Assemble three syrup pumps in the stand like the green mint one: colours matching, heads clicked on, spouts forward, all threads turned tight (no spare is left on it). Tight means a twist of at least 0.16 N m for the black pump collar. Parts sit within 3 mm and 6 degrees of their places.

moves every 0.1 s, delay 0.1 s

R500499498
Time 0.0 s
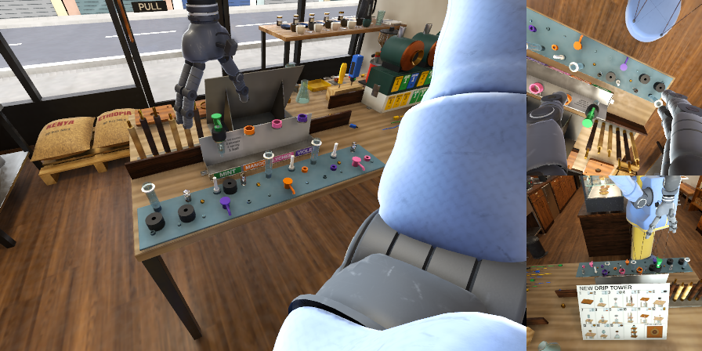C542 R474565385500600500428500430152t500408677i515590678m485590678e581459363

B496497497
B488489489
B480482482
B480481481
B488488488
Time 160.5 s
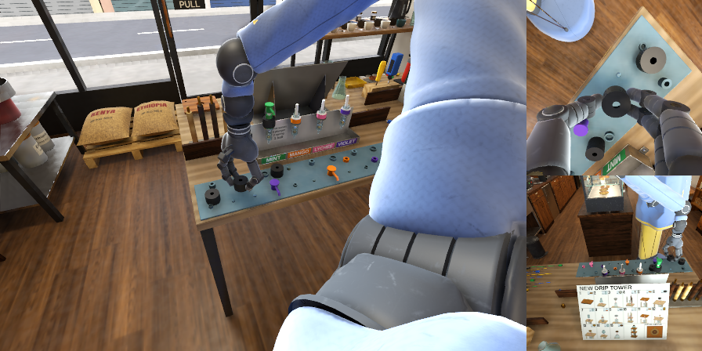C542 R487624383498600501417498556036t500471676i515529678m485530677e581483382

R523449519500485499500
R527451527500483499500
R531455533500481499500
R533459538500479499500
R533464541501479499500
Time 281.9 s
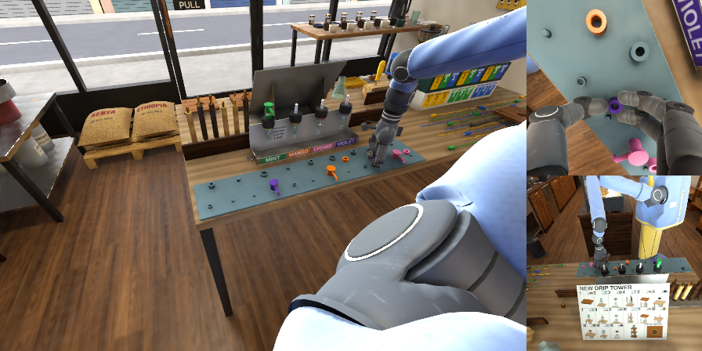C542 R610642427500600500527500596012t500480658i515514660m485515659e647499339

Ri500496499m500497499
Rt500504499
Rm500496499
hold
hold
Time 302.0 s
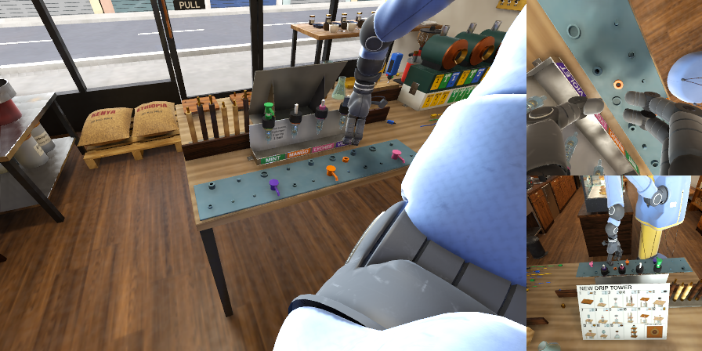C542 R582621431499600499480499402029t500473658i515525660m485525660e608461347

R502523496501496500500
R501515497
R500505498
R499500499
hold
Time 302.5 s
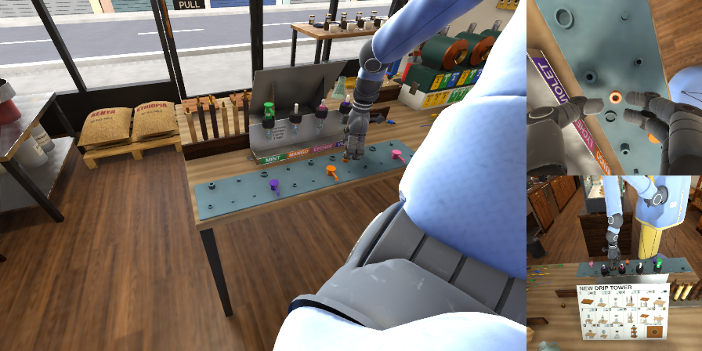C542 R584633429500600500490500401029t500473658i515525660m485525660e610467352

hold
hold
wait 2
R499505498
R499512498
R499516498
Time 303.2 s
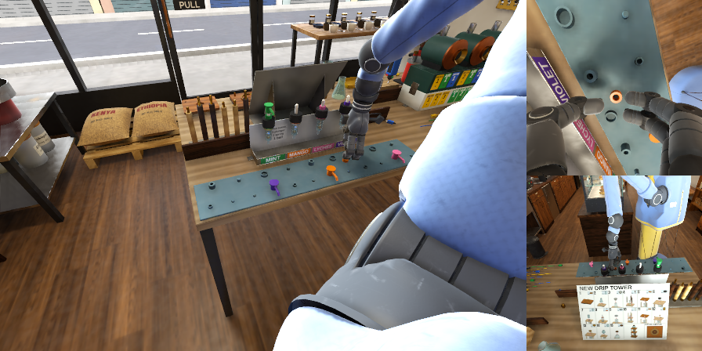C542 R584634429500600500490500401029t500473658i515525660m485525660e610468353

R500515499
R500513499
R500510498
R500505498
R500500499t500501500
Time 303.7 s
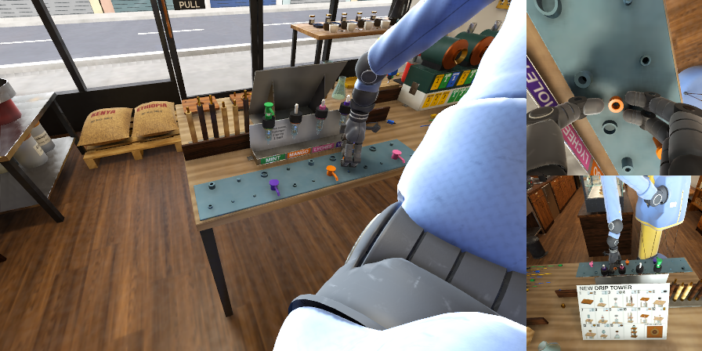C542 R583642429500600500490500401029t500473658i515525660m485525660e611473357

hold
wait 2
Rt500505501i500496501m500496501
hold
Rt500504500m500495500
Rt500503500i500495500m500495500
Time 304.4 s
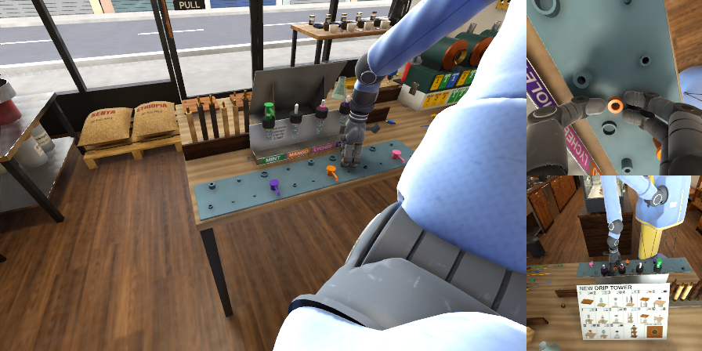C542 R583642429500600500490500401023t500477659i515523660m485522660e611473357

Rt500503500i500495500m500495500
R500499499500500500500t500503500m500495500
R500499499t500503500i500495500m500495500
Rt500499500i500495500m500498500
Rt500500499i500499499
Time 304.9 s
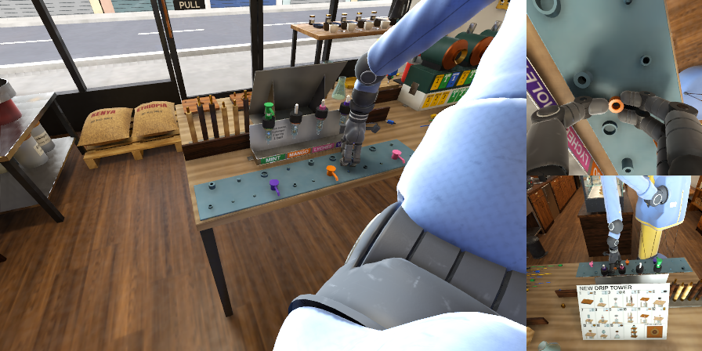C542 R583642429500600500490500401014t500481659i515518660m485516660e611473357

Rt500502498i500499499m500499499
Rt500505497i500498498m500498498
Rt500504498
Rt500504499i500496499m500497499
hold
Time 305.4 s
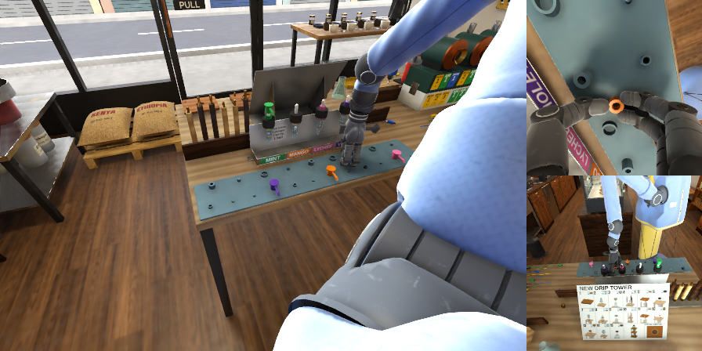C542 R583642429500600500490500401012t500482657i515517659m485515659e611473357

hold
Rm500497499
Ri500495498
hold
R500495499
R500488499e497496498
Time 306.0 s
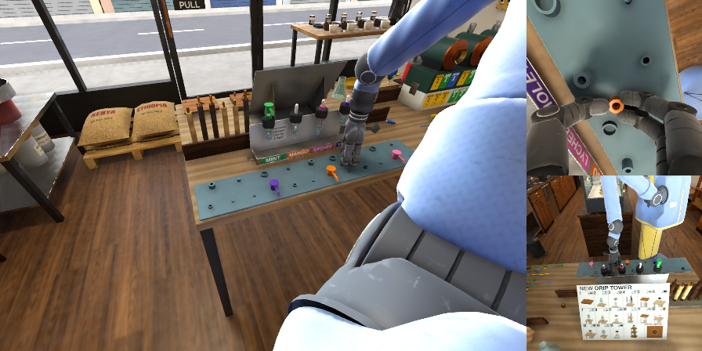C542 R583642429500600500490500401011t500482658i515517660m485515660e611473357

R499477499500502500500e495489493
R497465499500506500500
R492455502500512500500
R487447504499518500500
R481445507498523501500
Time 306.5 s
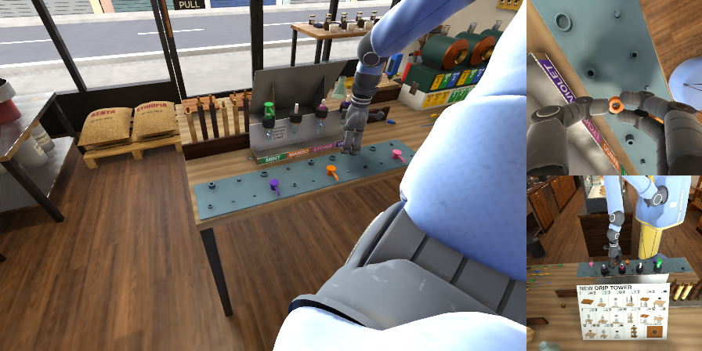C542 R581626430500600500478500403011t500482658i515517660m485515660e610465350

R475445510498527501500e493488492
R470448512498529501500e490491498
R466452514498529501500e498501504
R463454515498530501500e506512509
R461457516498529501500
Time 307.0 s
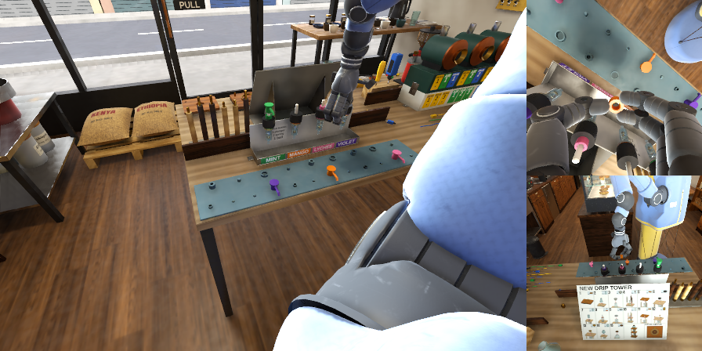C542 R567600436498600498434497425011t500482658i515517660m485515660e608459345

R457460517499528502500
R455464518499525501500
R457470517499521501500
R459477516499516501500
R466487513500510501500
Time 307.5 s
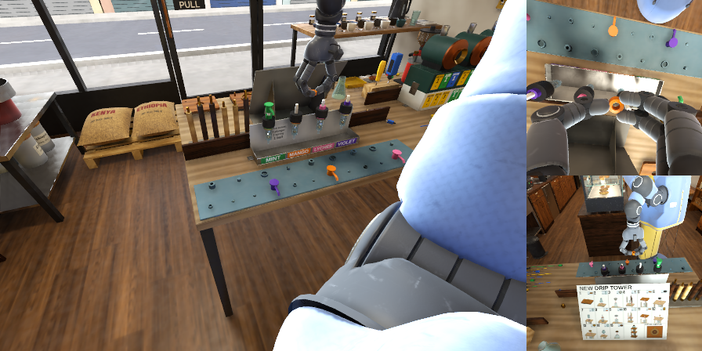C542 R545581446495600498408495462011t500482658i515517660m485515660e602460351

R474496510
R483503506
R492507502
R499507499
hold
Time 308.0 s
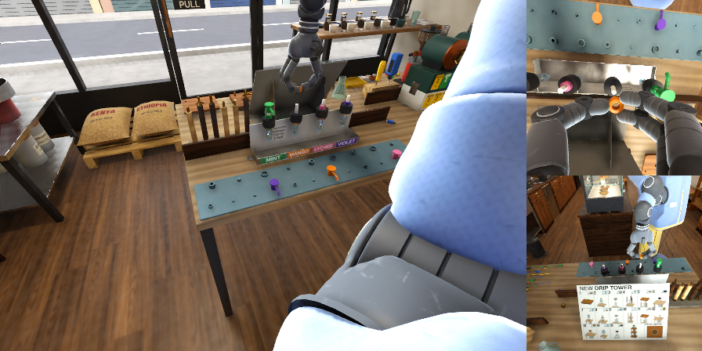C542 R535582450495600498406495467011t500482658i515517660m485515660e594461357

hold
R499498498500500501500
hold
hold
hold
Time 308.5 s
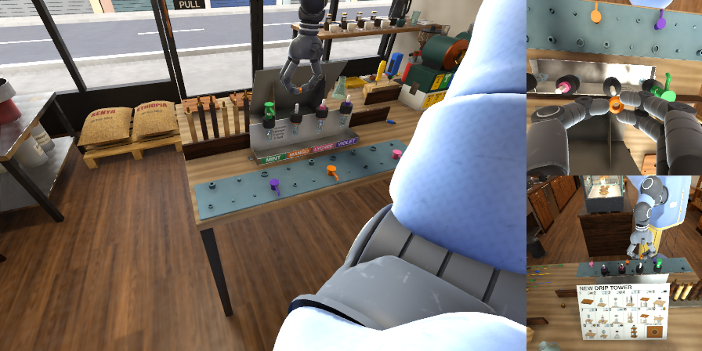C542 R535583450494600498406494467011t500482658i515517660m485515660e596462357

hold
R500504499
R500511499499500500500
R500517499
R500518499
R500516498
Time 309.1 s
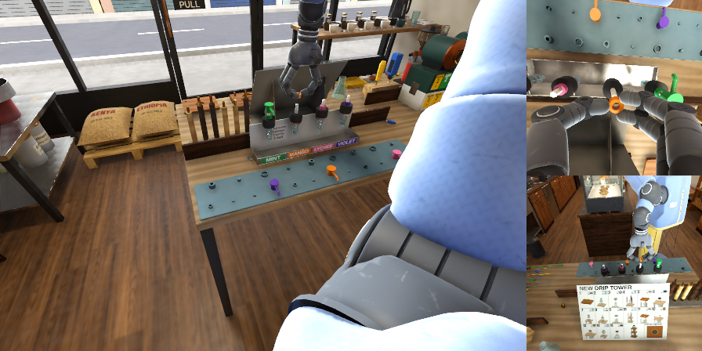C542 R535588450494600497406493467011t500482658i515517660m485515660e596464360

R500511498e497506508
R500506498e496503506
R500503498t500503500i500494497m500497499e497504506
R500503498e499507506
R500505499e499507507
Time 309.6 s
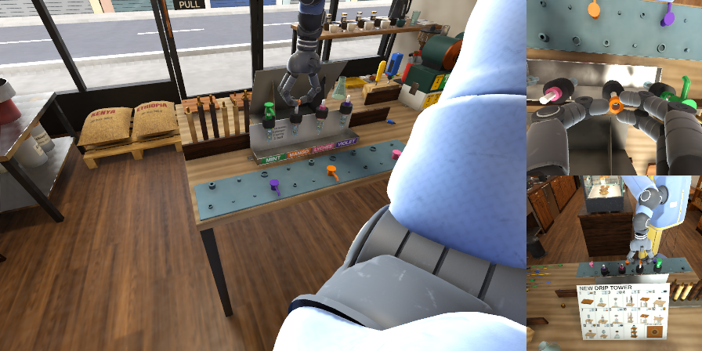C542 R535594450494600497406493467011t500482658i515517660m485514660e596466362

R500506499e500507507
R500507498t500502499i500496497m500499499e500508508
R501510498e500510508
R501511498i500496498e500510509
R501510498e500509508
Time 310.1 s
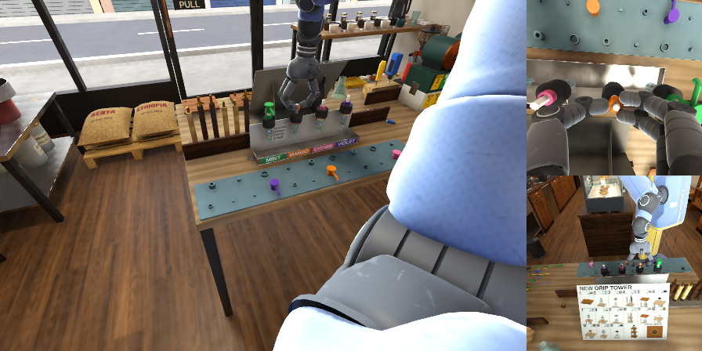C542 R535599450494600497406493467012t500481659i515516659m485514659e596468363

R500508498e500508508
Re499507506
R500499499
hold
hold
Rt500501500i500498499m500499500
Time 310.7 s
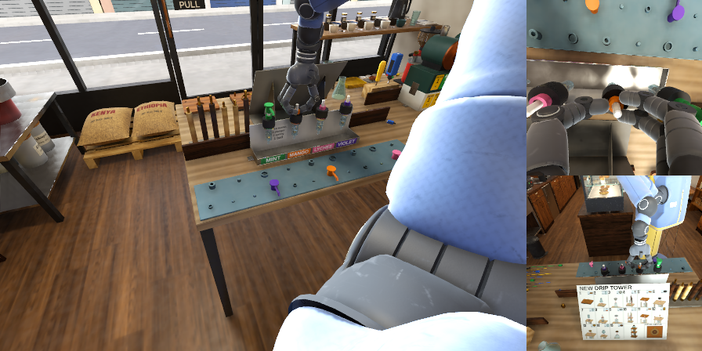C542 R535602450494600497406493467011t500481658i515516659m485514659e597471365

Rt500500499i500499500m500499500
Rt500498500i500502500m500502500
Rt500497500i500503500m500503500
Rt500496500i500504500m500505500
Rt500494500i500506500m500508500
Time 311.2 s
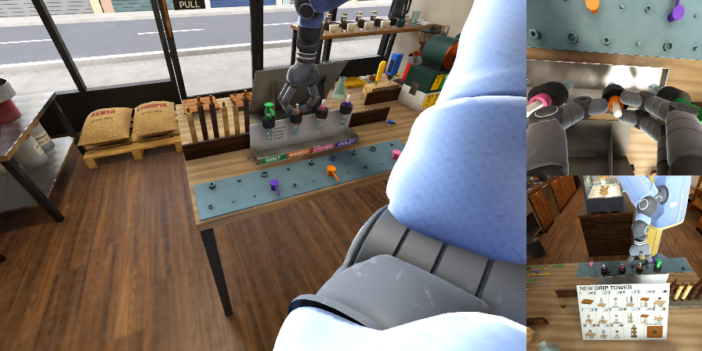C542 R535602450494600497406493467016t500479658i515519660m485516660e597471365

Rt500495500
Rt500498500
hold
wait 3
R500497499
R500496499
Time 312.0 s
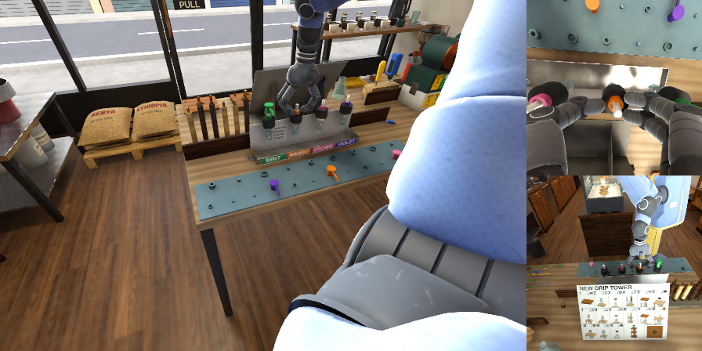C542 R535602450494600497406493467027t500474658i515524660m485524660e597471365

R500491498
R500483498
R500473498500500499500
R500466498
R499464498
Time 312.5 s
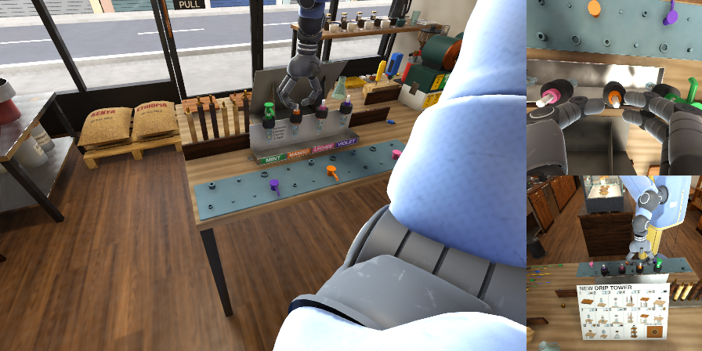C542 R535594450495600497406494468027t500474658i515524660m485524660e596468362

R500468498
R500478499
R500490499
hold
hold
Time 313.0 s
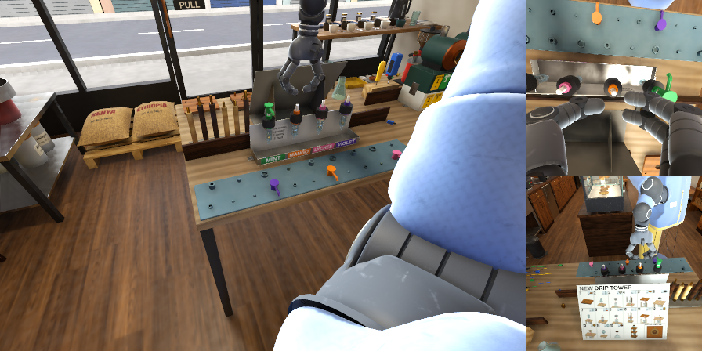C542 R535583450495600497406494467027t500474658i515524660m485524660e594462358

hold
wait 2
Rt500500501i500501501m500501501
Rt500493508i500508508m500508508
Rt500473519i500528518m500528518
Rt500452519i500550518m500551518
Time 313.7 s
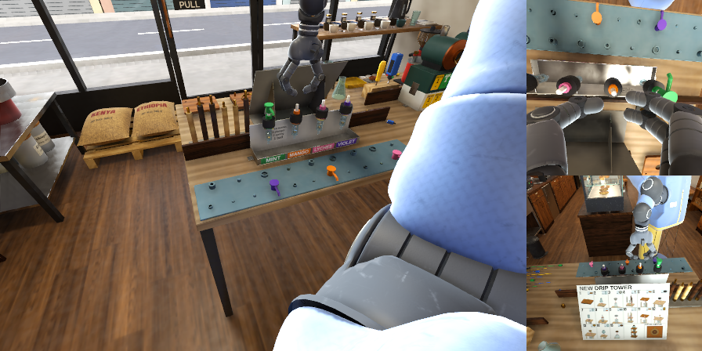C542 R535584450495600497406494467037t500469664i515529666m485529666e594462358

Rt500451509i500554508m500555508
Rt500466500
Rt500480496i500517497m500517497
Rt500490498i500506499
hold
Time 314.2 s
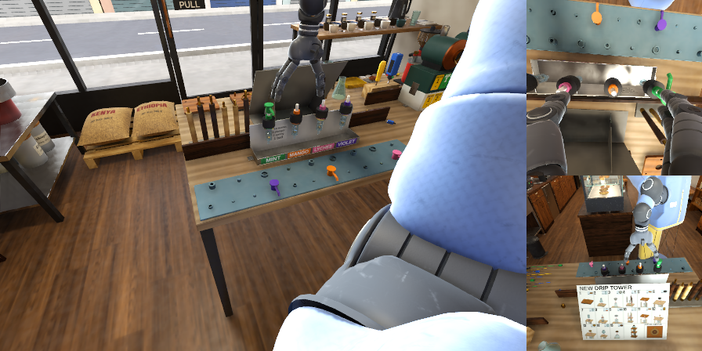C542 R535584450495600497406494467152t500411677i515589678m485590678e594462358

Rt500501500i500498500m500498500
R502496496t500512500i500489500m500490500
R505494492i500488500m500488500
R509495486500501500500t500510499i500489499m500489499
R513499480500503500500t500507499i500489499m500489499
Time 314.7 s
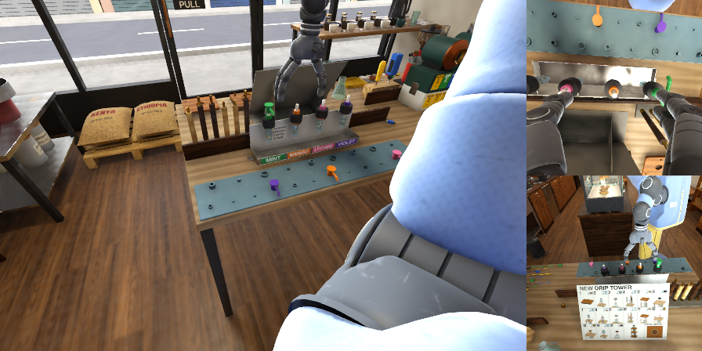C542 R536583448495600497406494468137t500419677i515579678m485579678e595461357

R518504474500506500500t500506500i500489500m500488500
R521508470500508500500t500506500i500487500m500487500
R523513467500509500500t500507500i500487500m500487500e534511484
R523515465500511500500t500508500i500488500m500488500e534512483
R523518466500512500500t500508500i500487500m500487500
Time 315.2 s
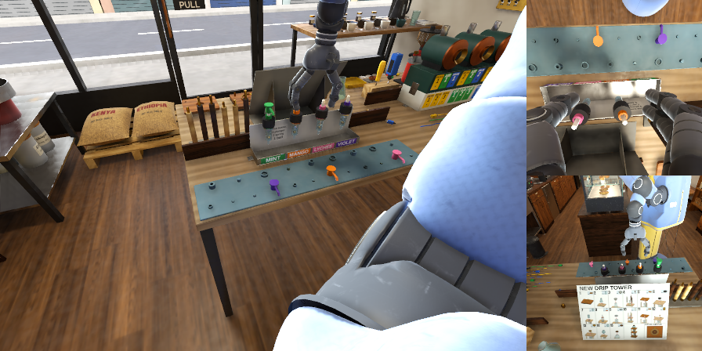C542 R546587434494600498402494480107t500430677i515560678m485560678e610464348

R523520467500512499500t500509500i500488500m500487500
R522524468500512499500t500509500i500488500m500488500
R521526469500512499500t500510500i500488500m500488500
R520529472500512499500t500510500i500488500m500488500e523516490
R518531474500512499500t500510500i500488500m500488500e519515492
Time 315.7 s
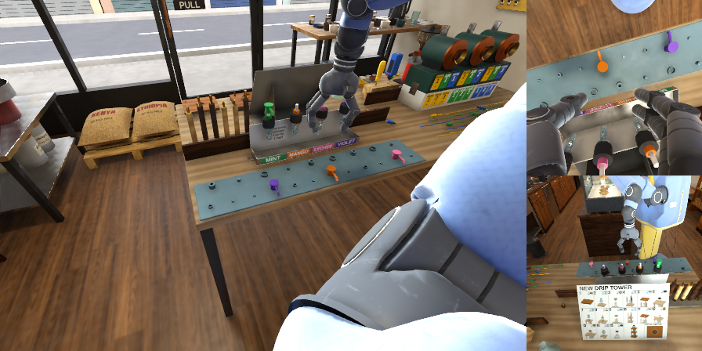C542 R558600418494600500400494502074t500444677i515541678m485541678e628472339

R514532478500511500500t500511500i500490500m500490500e516516497
R511533482500509500500t500512500i500495500m500495500
R509530487500506500500t500512500i500497500m500497500
R506528491500504499500t500512500i500498500
R502523495t500502499i500497500m500498500
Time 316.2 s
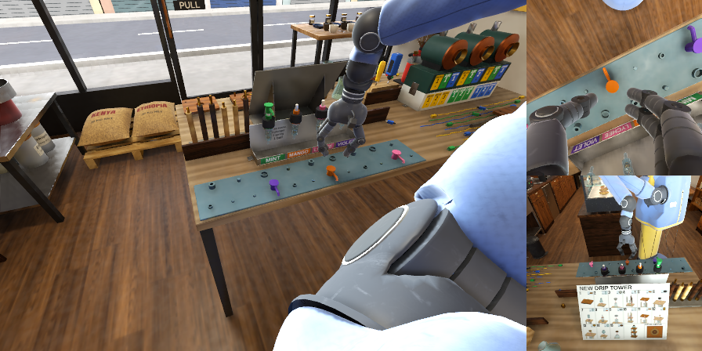C542 R564617409495600501402494518045t500462677i515530678m485530678e636479337

R501520496t500502499i500499500m500499500
R500513498500500500500t500502500
R500508498t500506499i500498499m500498499
R500503499t500500501i500501500m500501500
Rt500500501i500500501m500500501
